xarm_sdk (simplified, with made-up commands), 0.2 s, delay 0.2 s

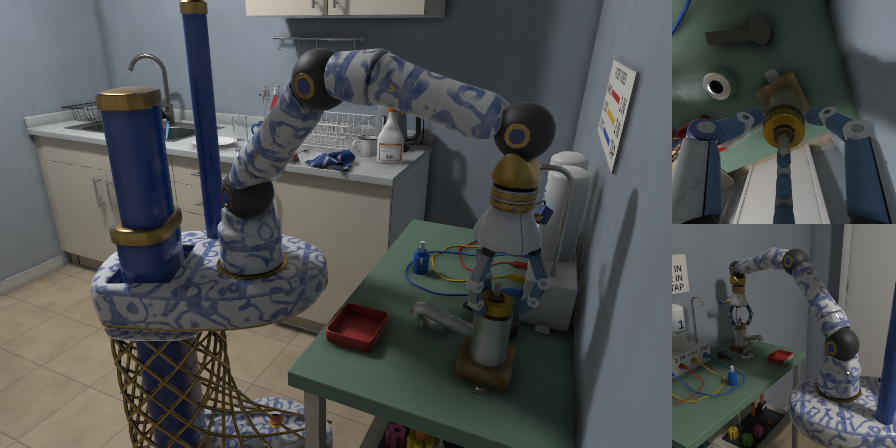R 495 -337 133, 0 0 -100, 13 -99 0, 55, tips 0 -36 146, 31 18 147, -31 18 146. Base. Camera 259 -934 501, -1 92 -39, 100 1 1
arm.set_servo_cartesian([494.7, -337.5, 132.6, -179.8, -0.1, 7.2])
arm.set_gripper_position(332)
arm.move_thumb(0.0, -35.7, 146.4)
arm.move_index(31.1, 17.8, 146.8)
arm.move_middle(-30.9, 17.6, 146.5)
base.move(0.0, 0.0, 0.0)

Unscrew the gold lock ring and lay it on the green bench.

arm.set_servo_cartesian([494.1, -337.8, 132.2, -179.4, 0.3, -43.0])
arm.set_gripper_position(330)
arm.move_thumb(0.0, -35.9, 146.5)
arm.move_index(31.0, 17.8, 146.9)
arm.move_middle(-30.8, 17.4, 146.5)
base.move(0.1, -0.2, 0.0)
